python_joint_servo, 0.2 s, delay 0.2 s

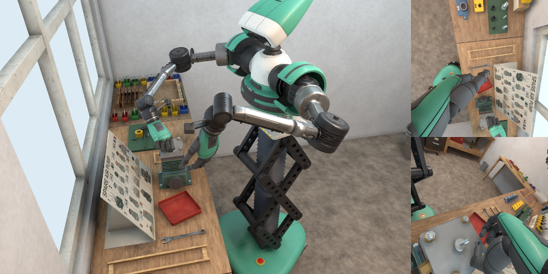R joints 85 34 -97 80 122 -63 -71, 472 -51 195, 0 0 -100, -26 96 0, 8, tips 18 31 106, 18 63 107, 6 43 72, -10 40 64, -21 39 58. L joints 95 71 -71 90 -69 91 -49, 501 302 450, 32 -85 -41, 8 -41 91, 10, tips 69 -88 87, 29 -109 120, 5 -116 127, -18 -110 121, -41 -93 104. Torso joints 381. Base. Camera 769 1110 1057, -32 -77 -56, -91 40 -4
right.servo_j([1.485, 0.595, -1.694, 1.396, 2.135, -1.098, -1.235])
right.gripper.move(0.008)
right.move_thumb(0.018, 0.031, 0.106)
right.move_index(0.018, 0.063, 0.107)
right.move_middle(0.006, 0.043, 0.072)
right.move_ring(-0.010, 0.040, 0.064)
right.move_little(-0.021, 0.039, 0.058)
left.servo_j([1.652, 1.244, -1.246, 1.563, -1.204, 1.587, -0.856])
left.gripper.move(0.010)
left.move_thumb(0.069, -0.088, 0.087)
left.move_index(0.029, -0.109, 0.120)
left.move_middle(0.005, -0.116, 0.127)
left.move_ring(-0.018, -0.110, 0.121)
left.move_little(-0.041, -0.093, 0.104)
torso.move(0.381)
base.move(0.000, 0.000, 0.000)

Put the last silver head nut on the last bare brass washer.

right.servo_j([1.478, 0.593, -1.694, 1.393, 2.132, -1.093, -1.241])
right.move_index(0.018, 0.062, 0.108)
right.move_middle(0.006, 0.043, 0.073)
right.move_ring(-0.010, 0.040, 0.066)
right.move_little(-0.021, 0.039, 0.060)
left.move_thumb(0.068, -0.087, 0.087)
left.move_index(0.029, -0.110, 0.120)
left.move_middle(0.005, -0.117, 0.127)
left.move_little(-0.041, -0.093, 0.105)
